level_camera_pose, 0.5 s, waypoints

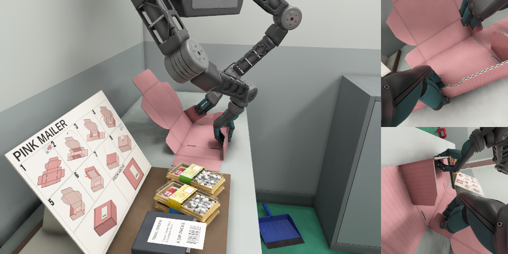R 51 493 1298, -70 71 11, -17 -2 -98, 0, tips 14 41 124, 21 53 126, 5 53 125, -12 53 121. L 155 539 1105, 24 97 0, 97 -24 -3, 0, tips 15 -37 123, 20 -47 122, 4 -52 123, -13 -54 121. Base. Camera 1358, 1 40 92, 100 -1 0
R513623574430571511483498402000t500500500i500500500m500500500r500500500 L539635526524597500597476497000t500500500i500500500m500500500r500500500 B500500500

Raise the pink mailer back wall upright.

R521633573431571512480497402000t504520492i499490496m500498500r500499499 L538637526523597500597477498000t506462480i499515492m500508496r501505498
